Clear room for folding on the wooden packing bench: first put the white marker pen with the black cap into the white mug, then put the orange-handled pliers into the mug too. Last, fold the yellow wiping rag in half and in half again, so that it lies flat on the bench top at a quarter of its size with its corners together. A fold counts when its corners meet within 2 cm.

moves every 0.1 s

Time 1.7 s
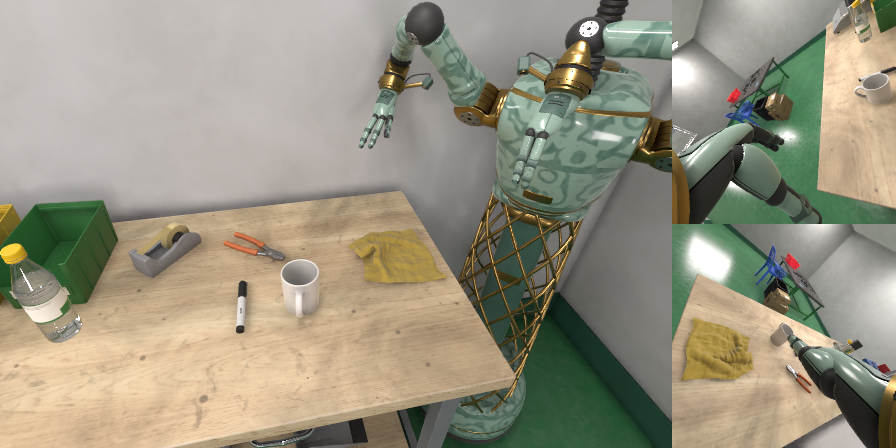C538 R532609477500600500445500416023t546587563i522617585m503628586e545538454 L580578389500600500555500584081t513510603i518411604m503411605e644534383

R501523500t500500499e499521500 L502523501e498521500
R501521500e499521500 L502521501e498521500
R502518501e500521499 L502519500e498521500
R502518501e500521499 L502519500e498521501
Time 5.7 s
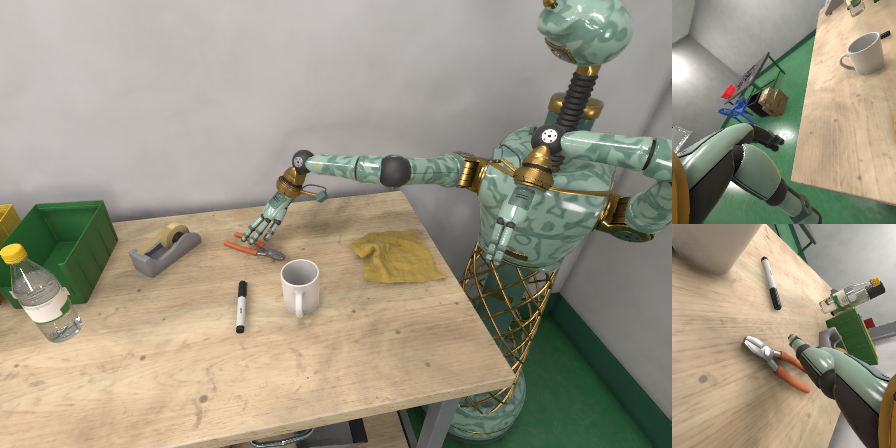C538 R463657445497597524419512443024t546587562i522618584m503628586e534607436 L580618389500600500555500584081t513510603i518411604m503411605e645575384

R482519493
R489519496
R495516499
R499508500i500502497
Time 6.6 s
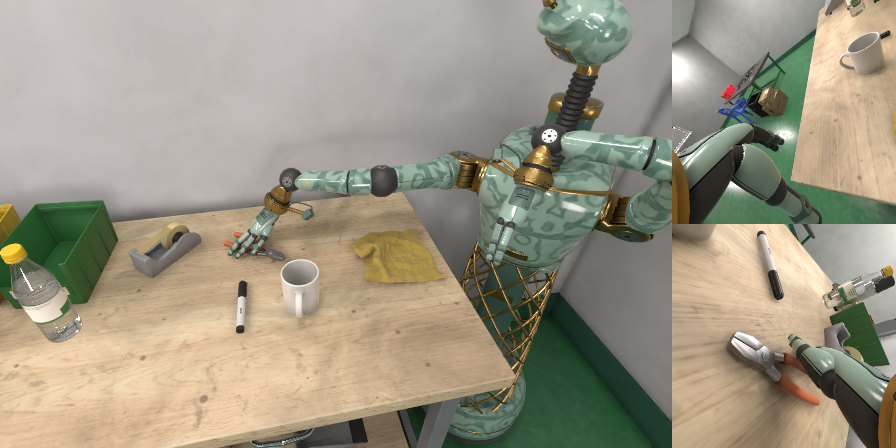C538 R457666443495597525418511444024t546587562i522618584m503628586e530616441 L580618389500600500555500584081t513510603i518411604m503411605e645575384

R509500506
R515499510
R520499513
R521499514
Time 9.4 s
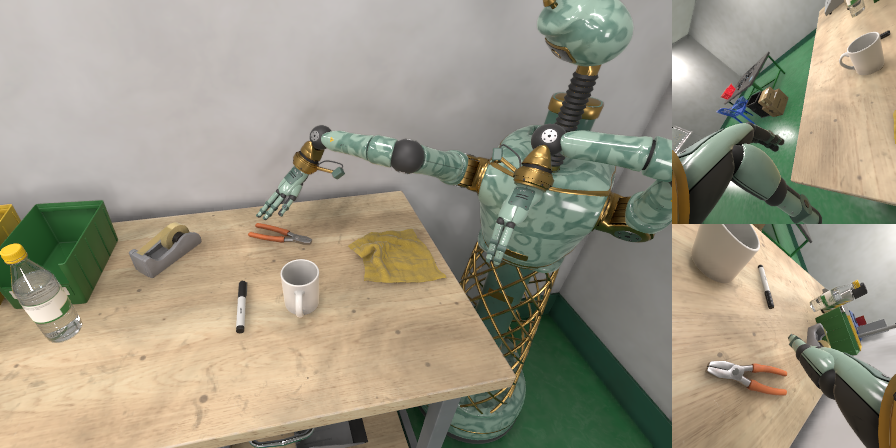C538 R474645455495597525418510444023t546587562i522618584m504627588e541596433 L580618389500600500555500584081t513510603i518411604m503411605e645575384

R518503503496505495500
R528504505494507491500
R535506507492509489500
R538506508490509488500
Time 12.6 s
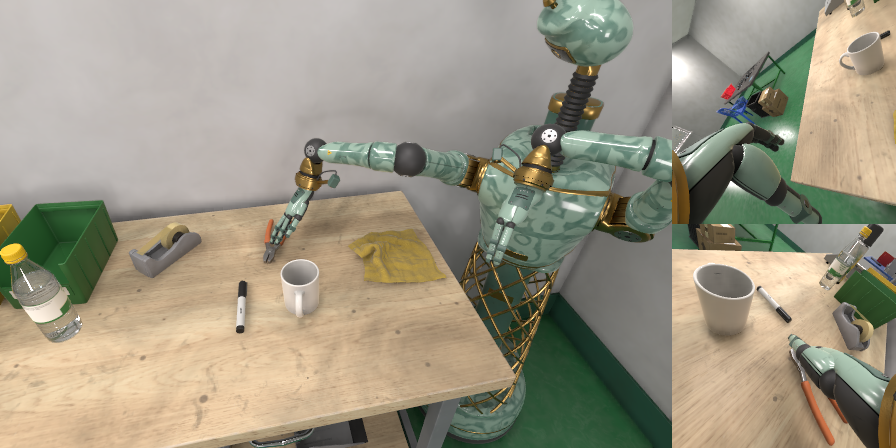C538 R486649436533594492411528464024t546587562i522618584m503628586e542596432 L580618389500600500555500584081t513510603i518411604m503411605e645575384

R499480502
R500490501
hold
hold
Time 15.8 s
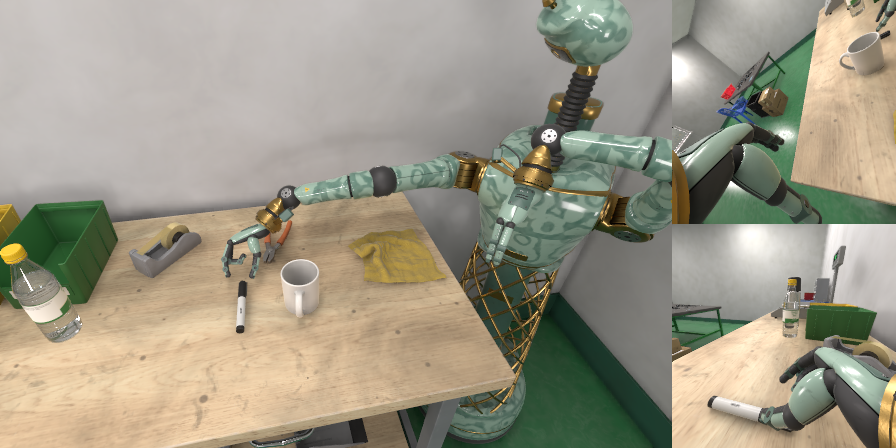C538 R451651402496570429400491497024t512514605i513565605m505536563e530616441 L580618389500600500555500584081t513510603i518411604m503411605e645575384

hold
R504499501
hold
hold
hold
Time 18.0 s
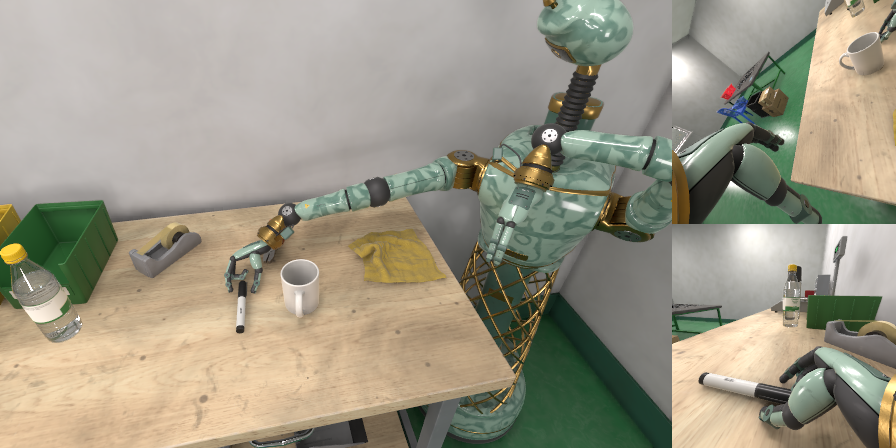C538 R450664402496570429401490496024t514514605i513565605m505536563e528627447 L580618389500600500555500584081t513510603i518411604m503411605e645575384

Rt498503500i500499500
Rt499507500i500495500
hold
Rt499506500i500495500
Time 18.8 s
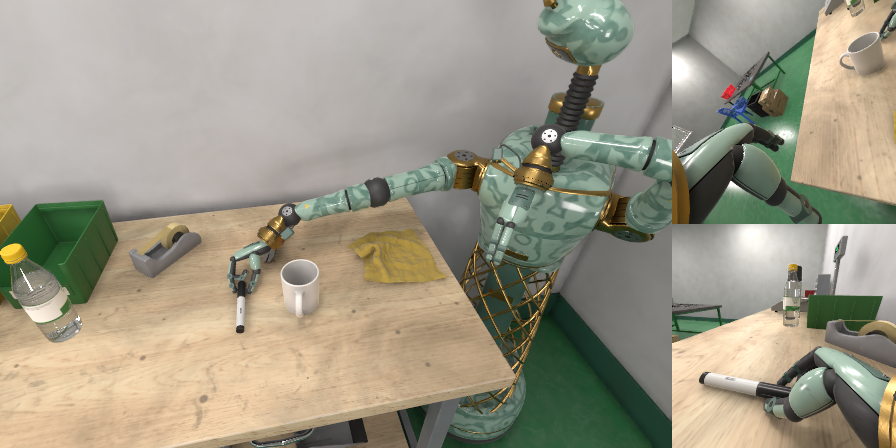C538 R450664402496570429401491496009t514524605i513555606m505536563e528627446 L580618389500600500555500584081t513510603i518411604m503411605e645575384

Rt498507499i500494500
Rt499505499i500497499
Rt499508497i501493497m500500498
Rt499509497i501491497m500500497
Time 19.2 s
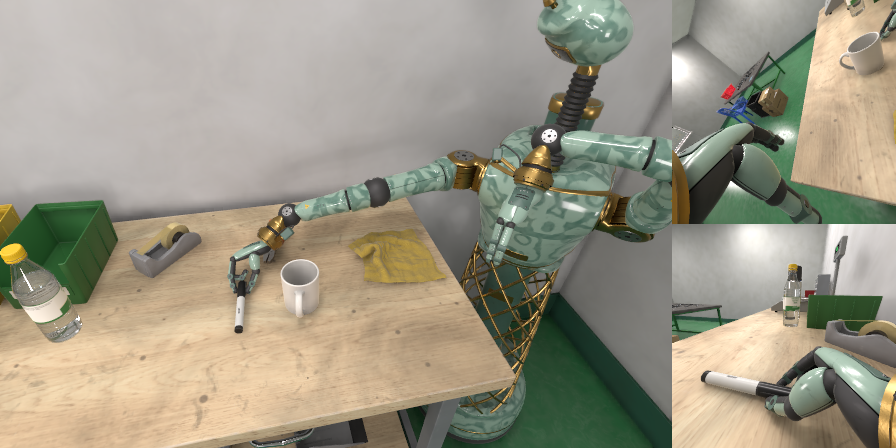C538 R450664402496570429401491496006t514527605i513554605m505536562e528627446 L580618389500600500555500584081t513510603i518411604m503411605e645575384

Rt499507498i501493498
Ri501493498m500500497
Rt499504499i501496499
Rm500500497
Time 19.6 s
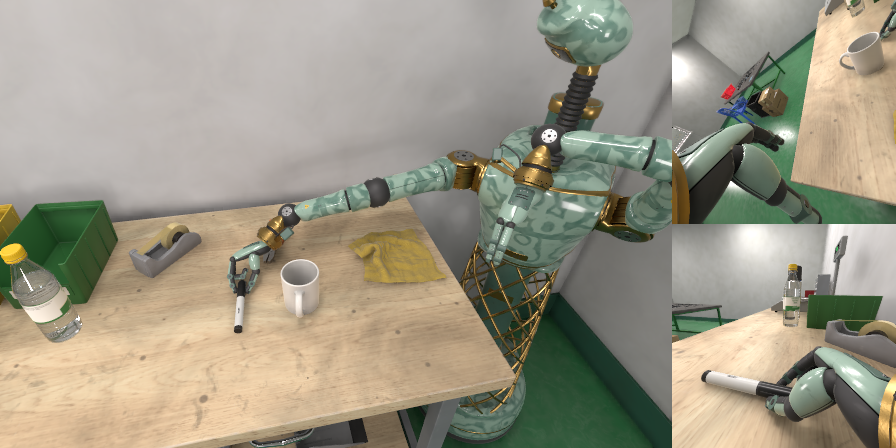C538 R450664402496570429401490496006t514527604i513554605m505537559e528627446 L580618389500600500555500584081t513510603i518411604m503411605e645575384

hold
Ri500495499m500500498
hold
hold
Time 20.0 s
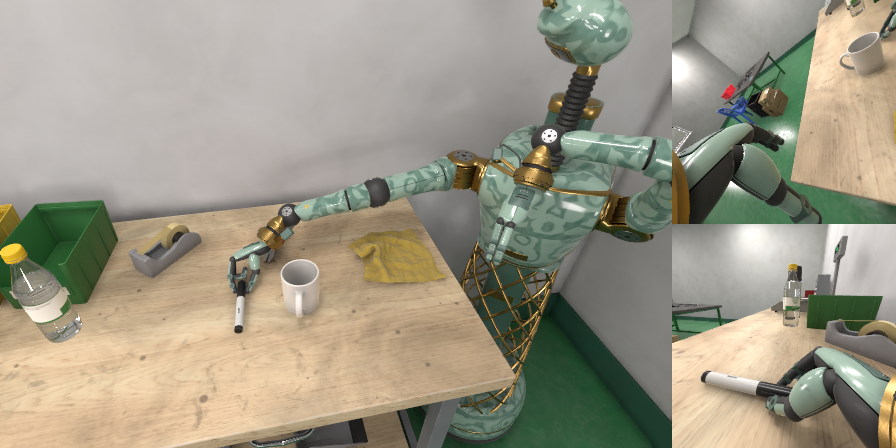C538 R450664402496570429401490496006t514527604i513554605m505537556e528627446 L580618389500600500555500584081t513510603i518411604m503411605e645575384

hold
hold
R506490501501498503500
R506480501502495507500
R506471501503492510500
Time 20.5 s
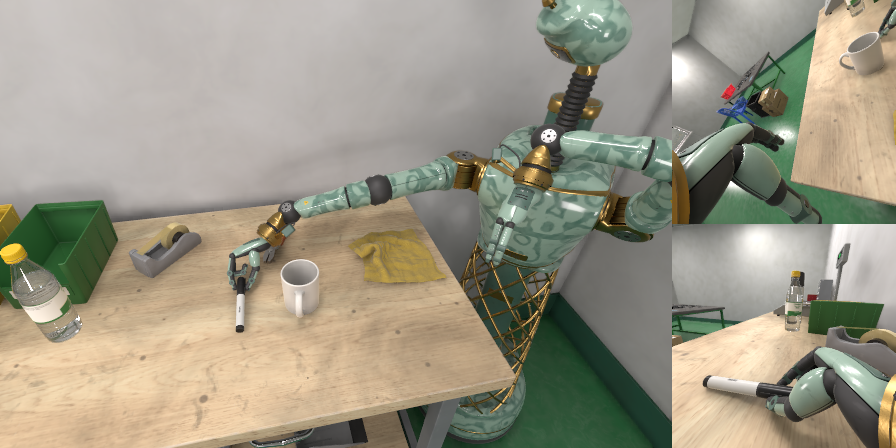C538 R450660402495571430401486492006t514527604i513554605m505537556e529623444 L580618389500600500555500584081t513510603i518411604m503411605e645575384

R506466501504490512500
R508466501504489513500
R510468501504489513500
R511471500504489514500
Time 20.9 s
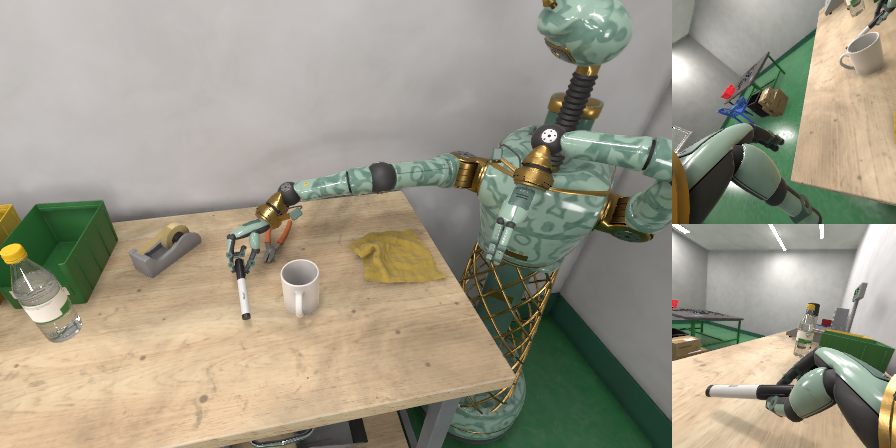C538 R452646402493574433408469476006t513527604i513554605m505537556e530613442 L580618389500600500555500584081t513510603i518411604m503411605e645575384

R511473500505488514500
R512474500505488513500
R512474501504488513500
R512474500504488513500
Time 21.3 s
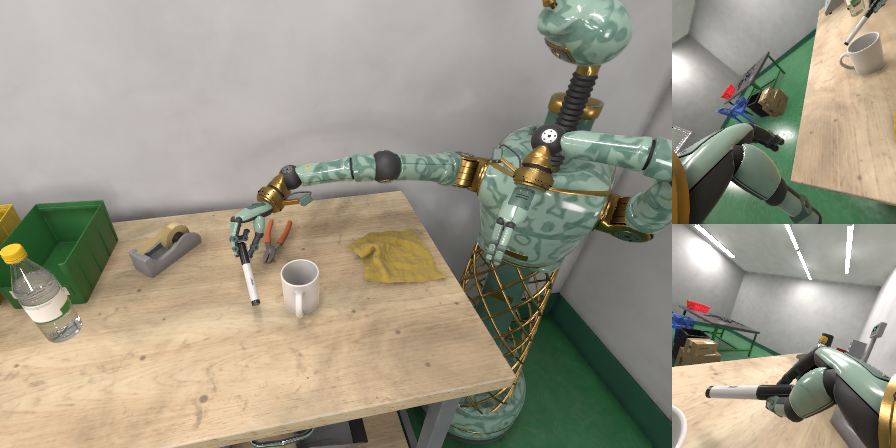C538 R456634402489577437422454458006t513527604i513554605m505537556e532606442 L580618389500600500555500584081t513510603i518411604m503411605e645575384

R511475500504489513500
R512476500504489514500
R512477500504488514500
R512479500504488513500
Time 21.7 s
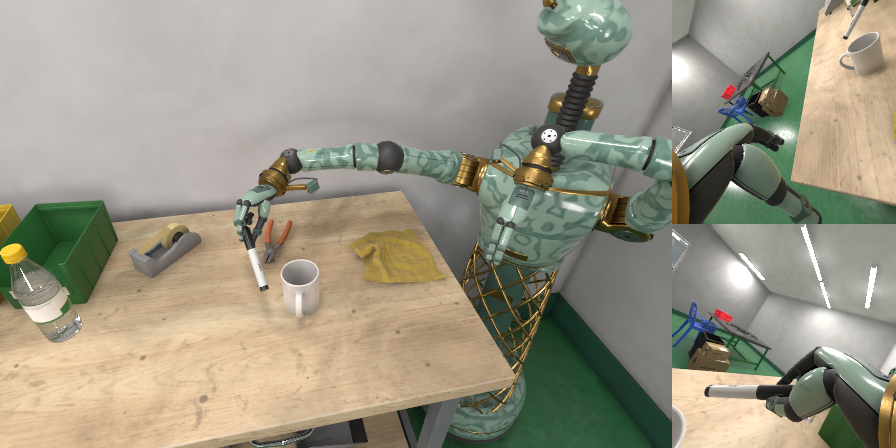C538 R459624401483578440442443442006t513527604i513554605m505537556e532602444 L580618389500600500555500584081t513510603i518411604m503411605e645575384

R512481500504489513500
R512482500504489513500
R512484500505488514500t501504499
R513486501505488514500
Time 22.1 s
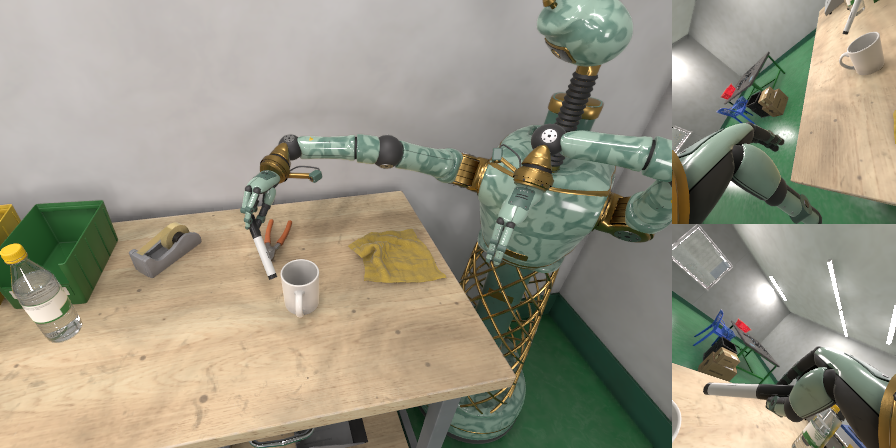C538 R463616401478578442465438429006t513527604i513554605m505537556e532600447 L580618389500600500555500584081t513510603i518411604m503411605e645575384

R513488500504489513500
R513490500504489513500
R514492500504488513500
R514493501504488513500
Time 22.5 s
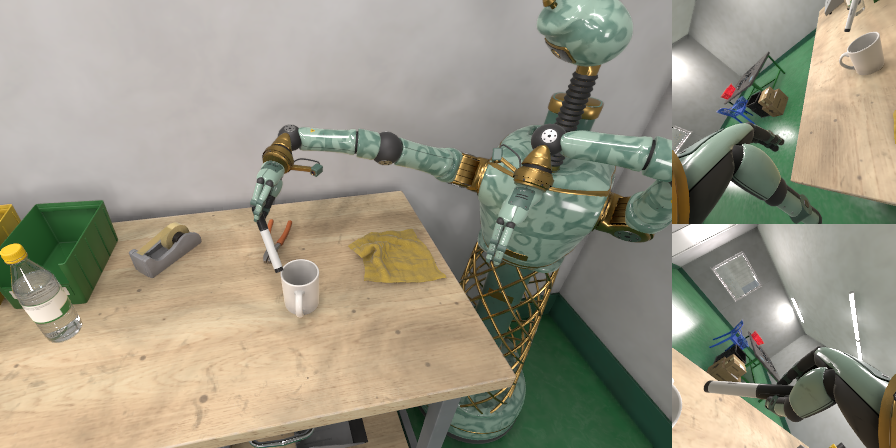C538 R467612401472577443491439421006t514527604i513554605m505537556e532599448 L580618389500600500555500584081t513510603i518411604m503411605e645575384

R514495501504489513500
R514497500504489514500
R514498500505488514500
R514499500505488513500
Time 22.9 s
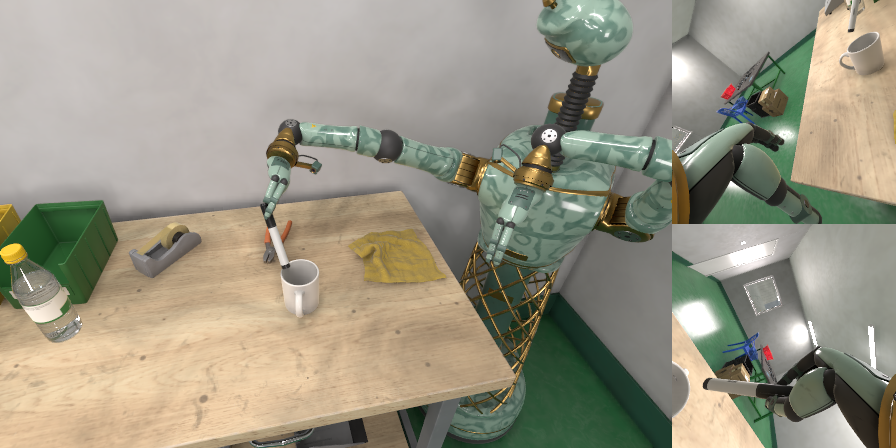C538 R471610401466575443517445418006t514527604i513554605m505537556e532598449 L580618389500600500555500584081t513510603i518411604m503411605e645575384

R514500501504489513500
R514500501504489513500
R514499500504488513500
R513500500504489512500
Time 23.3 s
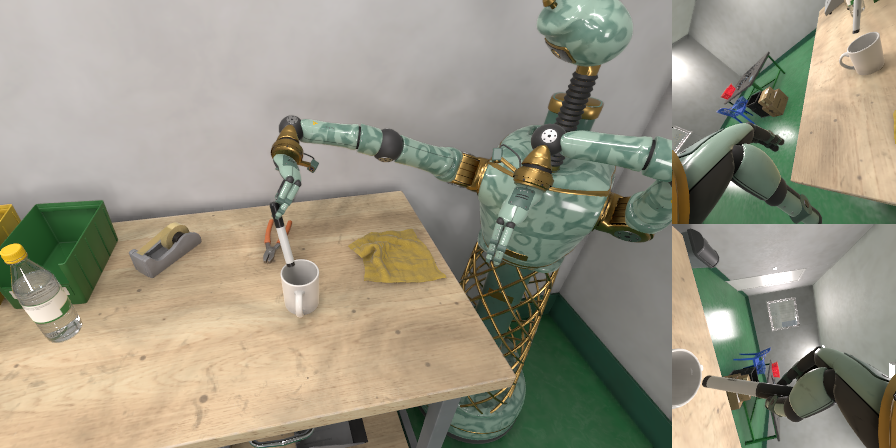C538 R475609401462571441541456420006t514527604i513554605m505537556e532598449 L580618389500600500555500584081t513510603i518411604m503411605e645575384

R512500501504491510500
R510500501503493508500
R508500500502495505500
R507500500501498502500
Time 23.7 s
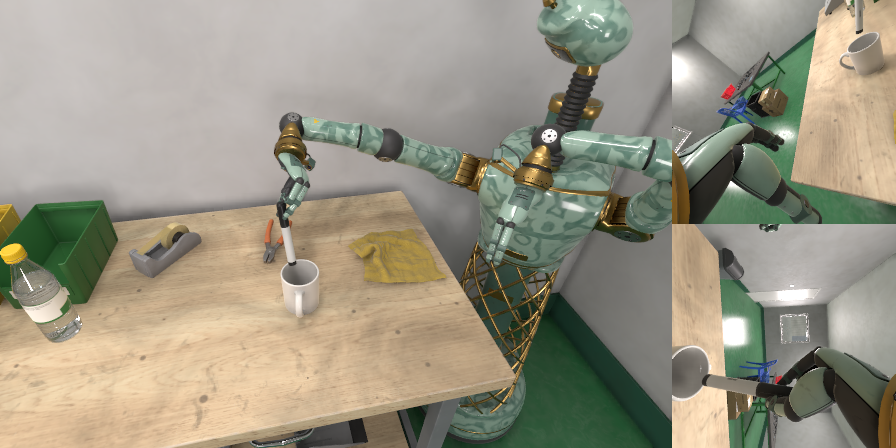C538 R478609401460569440555466424006t514527604i513554605m505537556e532598450 L580618389500600500555500584081t513510603i518411604m503411605e645575384

R505500501500500501500
R504500501
hold
hold
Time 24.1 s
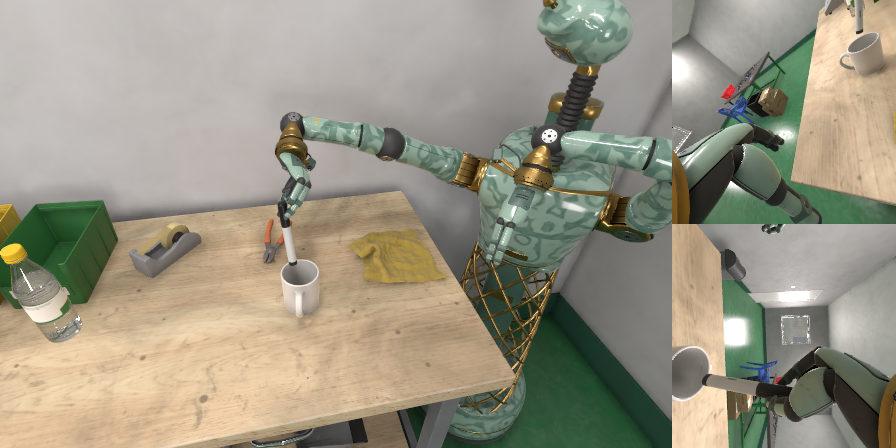C538 R478609401459569440555466424006t514527604i513554605m505537556e533597449 L580618389500600500555500584081t513510603i518411604m503411605e645575384

hold
R503501501
R503502501
hold
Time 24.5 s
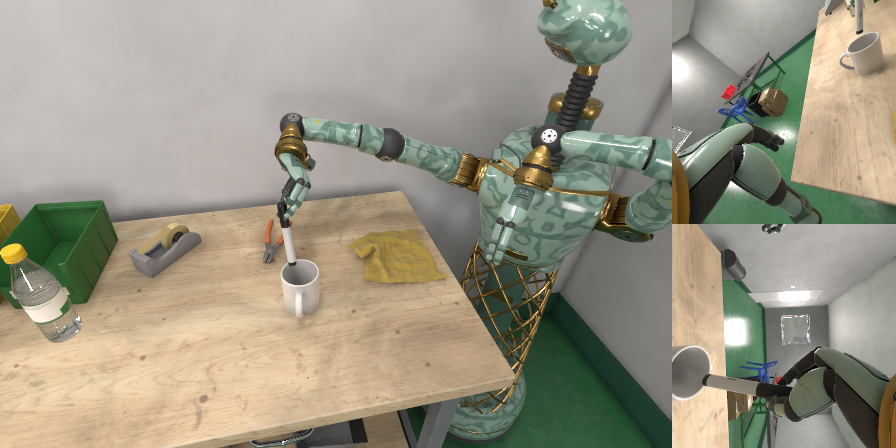C538 R478610401459569440555466424006t514527604i513554605m505537556e533597449 L580618389500600500555500584081t513510603i518411604m503411605e645575384

hold
hold
R504509500
R504520499501500499500
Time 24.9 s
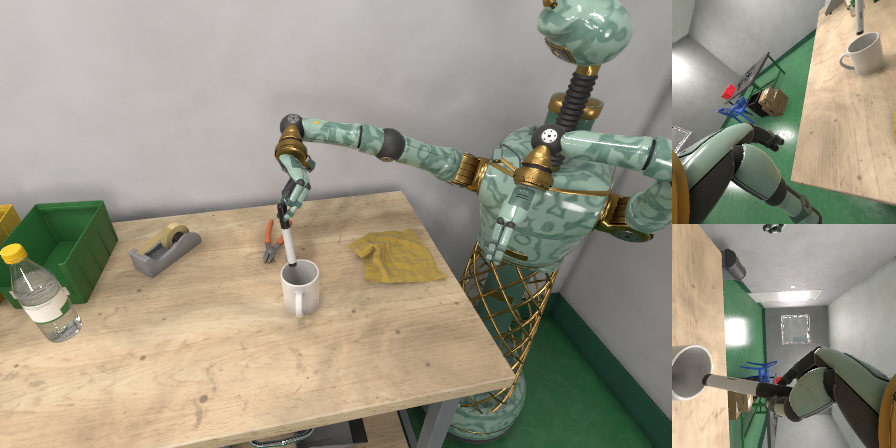C538 R478611401459569440555466424006t514527604i513554605m505537556e533597448 L580618389500600500555500584081t513510603i518411604m503411605e645575384

R504526499501500498500
R504528499501500498500
R505527499
R506525499i501494498e500511488
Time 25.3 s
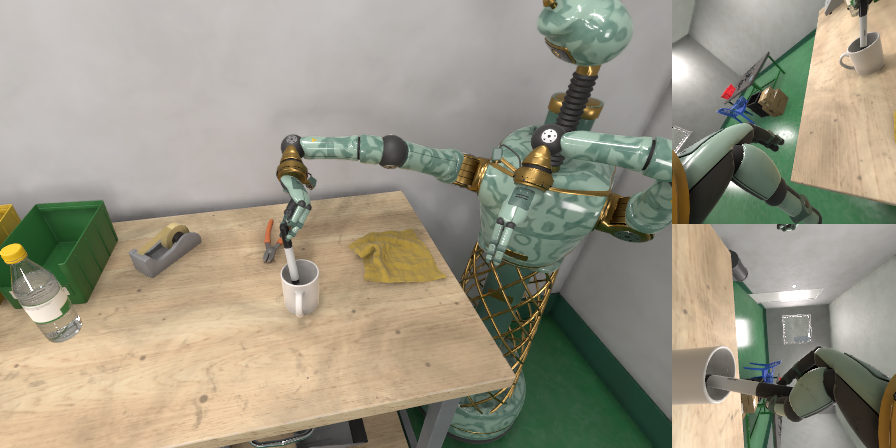C538 R478623400461571441554466423006t514527604i513554605m505537556e534599443 L580618389500600500555500584081t513510603i518411604m503411605e645575384

R506523499501500500500t499504499i501495498
R505522498
R505519498
R505515499t500504499
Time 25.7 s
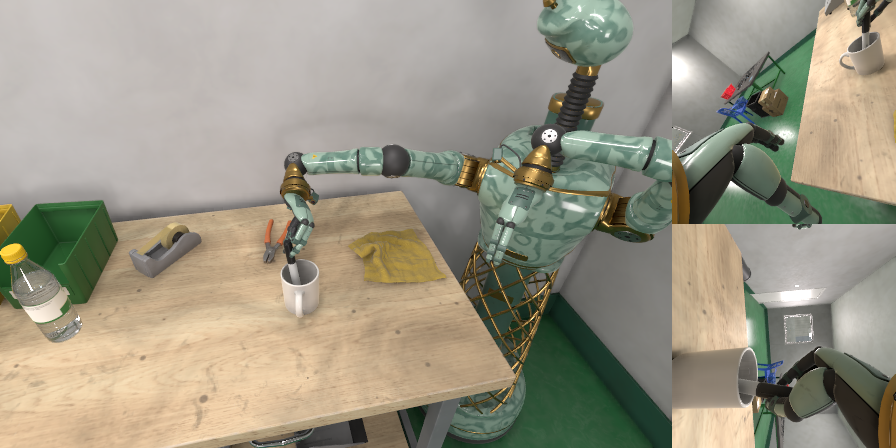C538 R480633399461571442554466423006t514526605i513553605m505537556e535602438 L580618389500600500555500584081t513510603i518411604m503411605e645575384

R504509500
hold
hold
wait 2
R502499500
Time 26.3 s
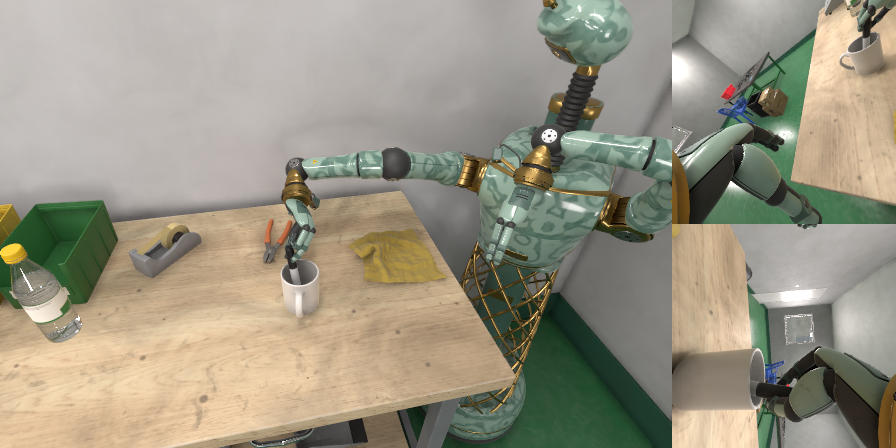C538 R480635399461571442554466423006t514526605i513553605m505537556e535603437 L580618389500600500555500584081t513510603i518411604m503411605e645575384

R501498500
hold
hold
hold
Rt500502500i500498500
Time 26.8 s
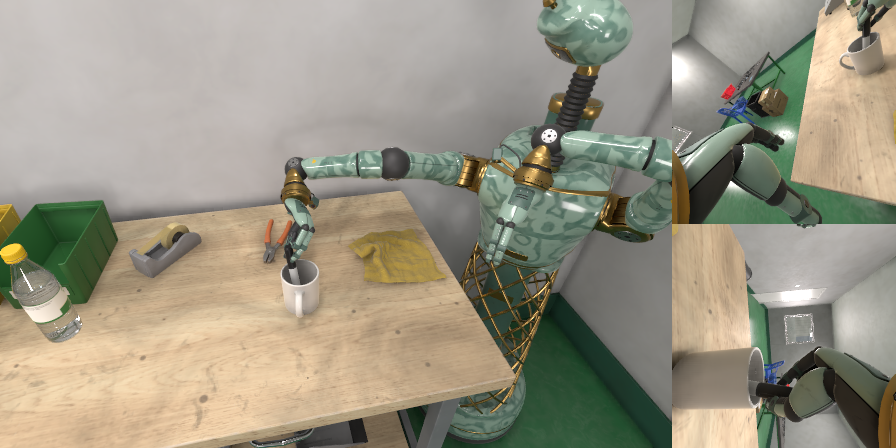C538 R480635399461571442554466423006t514526605i513553605m505537556e535603438 L580618389500600500555500584081t513510603i518411604m503411605e645575384

Rt499500500i500499500
Rt500499500i500501500
Rt500497500i500503500
Rt500496500i500504500
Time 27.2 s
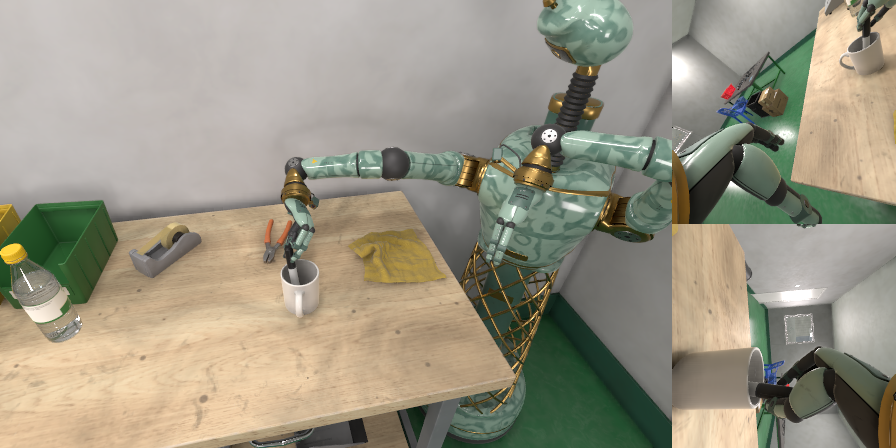C538 R480635398461571442554466423009t513524605i513555605m505537556e535603438 L580618389500600500555500584081t513510603i518411604m503411605e645575384

Rt500491500i500509500m500500502
Rt500487500i500512500
Rm500500505
hold
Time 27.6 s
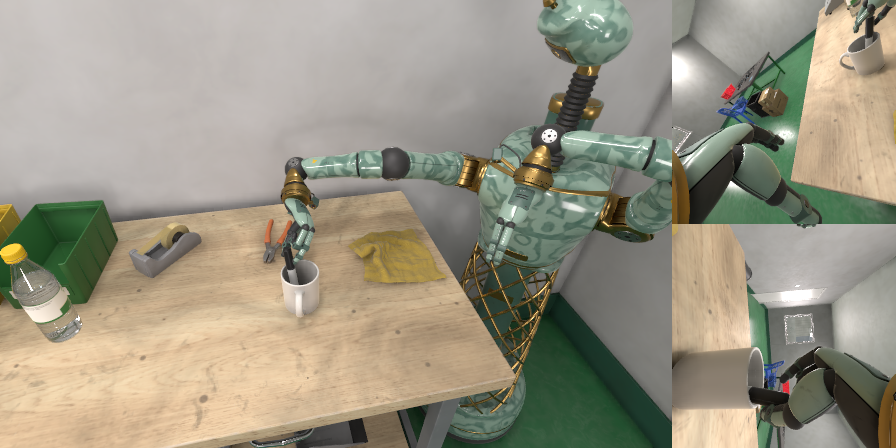C538 R480635399461571442554466423025t513513605i513566605m505536559e535603438 L580618389500600500555500584081t513510603i518411604m503411605e645575384

hold
Ri500501500m500500502
hold
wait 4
R505490504t500492499i500508500
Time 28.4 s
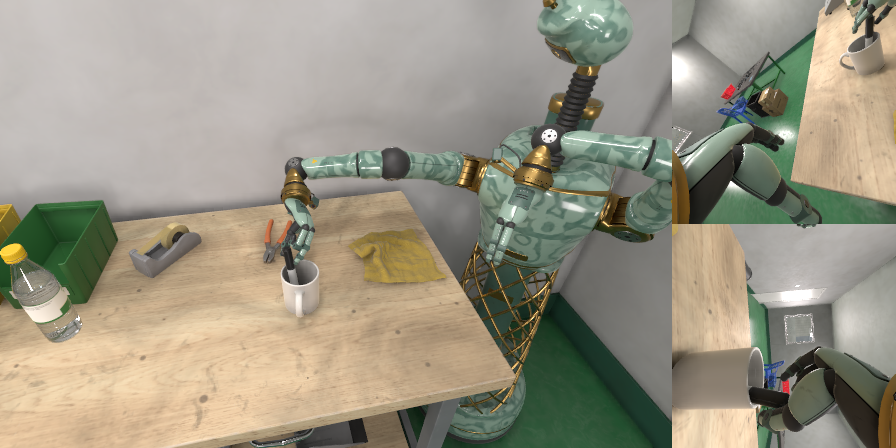C538 R480635399461571442554466423029t513510605i513568605m505536562e535603438 L580618389500600500555500584081t513510603i518411604m503411605e645575384

R508479509t500486499i500515500
R509469515499502498500i500513500 L503500500
R509467519498506495500t499491500
R505479519498510492500 L504500500
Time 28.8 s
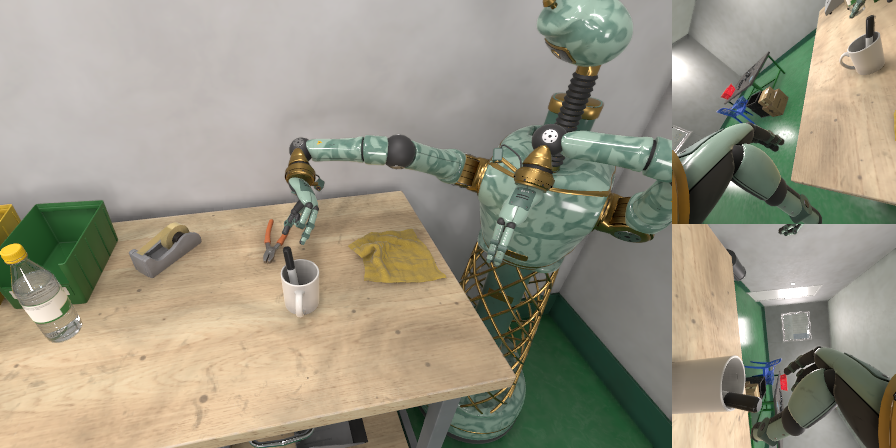C538 R482623404461572442549463421049t513497604i513582605m505536562e538595439 L581618389500600500555500584081t513510603i518411604m503411605e645575384

R500494517497512490500 L504500499
R497504514496513489500 L504500498
R496508513496514489500 L504500498
R496508513497514489500 L504500498
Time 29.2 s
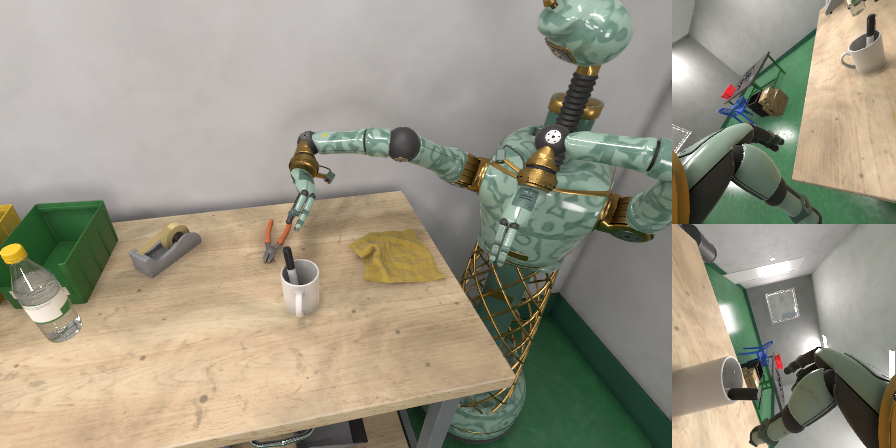C538 R481624411462575446527453416051t512496604i513582605m505536562e539592440 L582618388500600500555500584081t513510603i518411604m503411605e646575383

R497508513497514489500 L505500498
R497508513497514489500 L505500499
R496508513497514489500 L505500499
R496508513497514489500 L504500499
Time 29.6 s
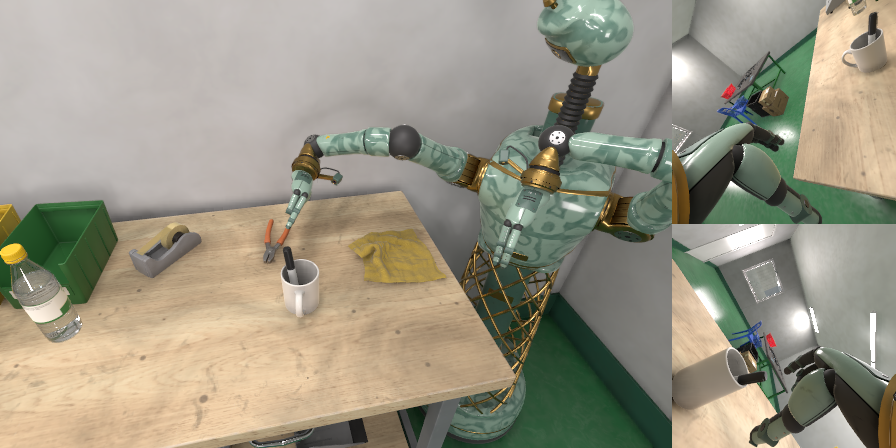C538 R478627417464579450500446416051t512496604i513582605m505536562e540591440 L583618387500600500555500584081t513510603i518411604m503411605e648575382

R496508513497514489500 L504500498
R496508513497514489500 L505500498
R496508513496514489500 L505500498
R496508513496514490500 L504500499
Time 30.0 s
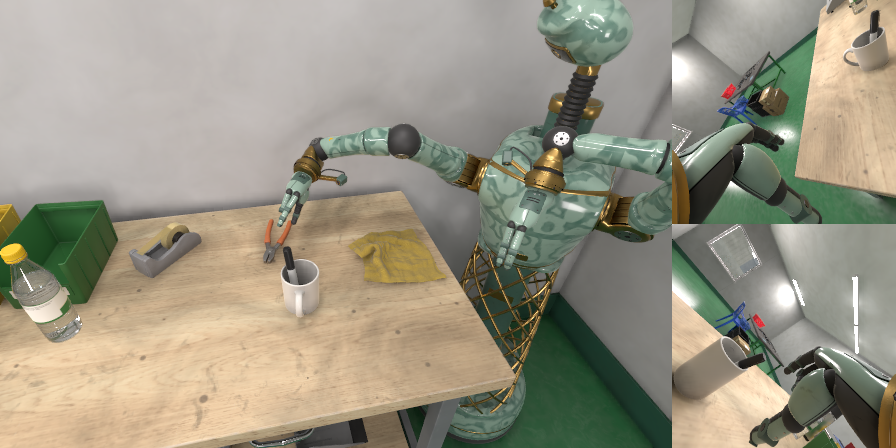C538 R476631423468582453473444422051t512496604i513582605m505536562e540591441 L584618386500600500555500584081t513510603i518411604m503411605e649575381

R496508513497514489500 L504500499
R496508513497514489500 L505500499
R495508513497514489500 L505500498
R495508514497514489500 L504500498
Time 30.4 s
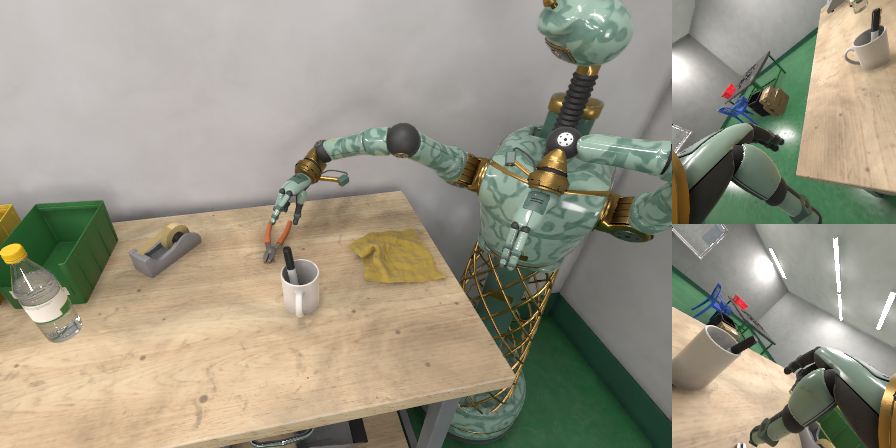C538 R474635428472585455448447433051t512496604i513582605m505536562e540591442 L586618386500600500555500584081t513510603i518411604m503411605e650575381

R496508514497514489500 L504500498
R496508513497514490500 L504500499
R496508513497514490500 L505500499
R496508513497513489500 L505500499
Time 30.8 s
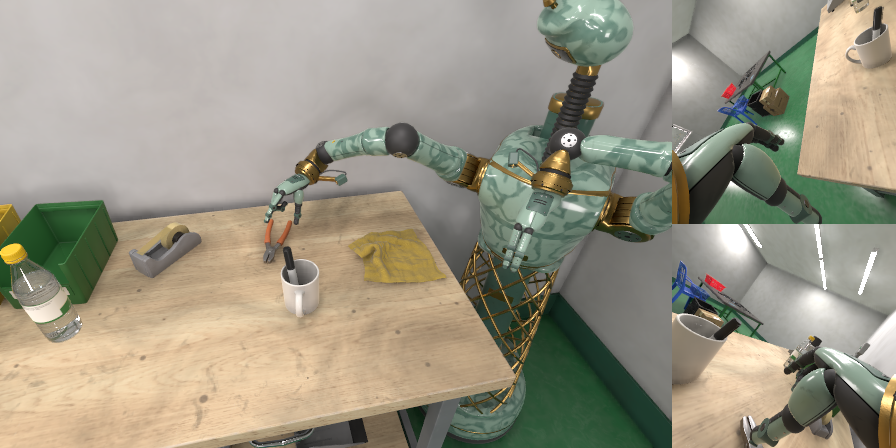C538 R471639434477587456427454449051t512496604i513582605m505536562e539591442 L587618385500600500555500584081t513510603i518411604m503411605e651575380

R495508513496514489500 L504500498
R495508514496514489500 L504500498
R496508514497514489500 L505500499
R496508513497514489500 L505500499
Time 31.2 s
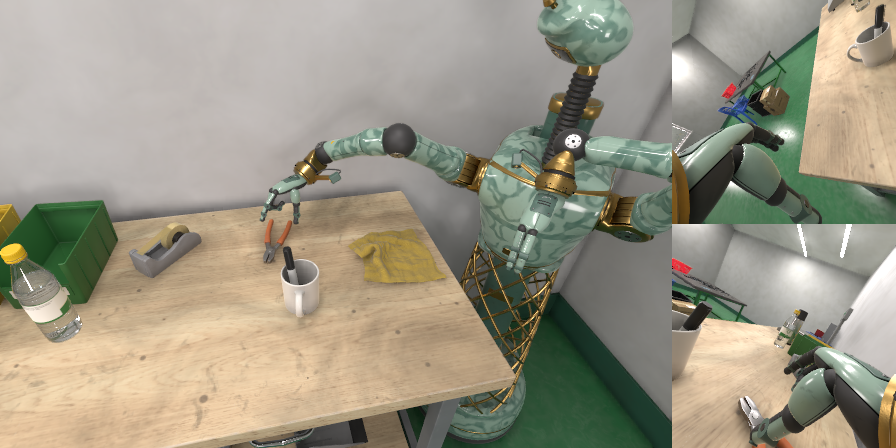C538 R469643440482588455411466468051t512496604i513582605m505536562e538592443 L588618384500600500555500584081t513510603i518411604m503411605e653576380

R496508513497514489500 L504500498
R495508513497514490500 L504501498
R495508514497514490500 L505501499
R496509514497514489500 L505500499
